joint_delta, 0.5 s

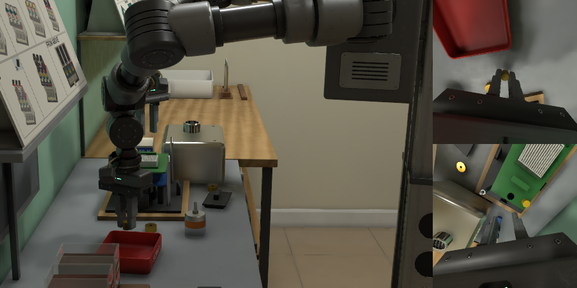R joints 95 7 -115 74 -68 12 12, 588 -98 921, 0 0 -100, 55 84 0, 30. L joints 86 22 -125 84 -54 0 45, 537 229 793, -1 0 -100, 95 -31 -1, 16. Torso joints 775. Base. Camera 101 1509 1333, 18 -95 -26, -98 -19 2

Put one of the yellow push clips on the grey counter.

R500499499497500501498500 L473498506476508488482492 B500500500
